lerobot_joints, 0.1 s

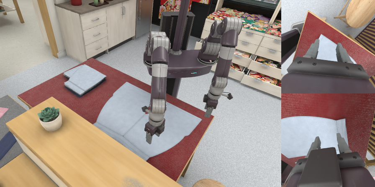R joints 10 51 12 73 0 44 -47, 549 -272 118, 0 0 -100, 61 -80 0, 55. L joints -16 28 26 105 0 22 -97, 399 90 115, -1 0 -100, 92 -40 -1, 56. Torso joints 747. Base. Camera 1108 -462 907, -75 15 -65, 15 99 5
{"right_j1.pos": 9.7, "right_j2.pos": 50.7, "right_j3.pos": 12.3, "right_j4.pos": 72.8, "right_j5.pos": 0.4, "right_j6.pos": 44.1, "right_j7.pos": -47.3, "right_grip.pos": 59, "left_j1.pos": -16.4, "left_j2.pos": 27.5, "left_j3.pos": 25.8, "left_j4.pos": 105.3, "left_j5.pos": -0.4, "left_j6.pos": 21.8, "left_j7.pos": -96.8, "left_grip.pos": 60, "t1.pos": 747.3, "forward.pos": 0.0, "left.pos": 0.0, "turn_left.pos": 0.0}

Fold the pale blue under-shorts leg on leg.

{"right_j1.pos": 10.3, "right_j2.pos": 55.0, "right_j3.pos": 11.1, "right_j4.pos": 68.2, "right_j5.pos": -0.2, "right_j6.pos": 45.3, "right_j7.pos": -49.4, "right_grip.pos": 59, "left_j1.pos": -18.1, "left_j2.pos": 29.0, "left_j3.pos": 26.9, "left_j4.pos": 104.9, "left_j5.pos": -0.6, "left_j6.pos": 19.6, "left_j7.pos": -101.9, "left_grip.pos": 60, "t1.pos": 747.3, "forward.pos": -0.1, "left.pos": 0.1, "turn_left.pos": 0.0}
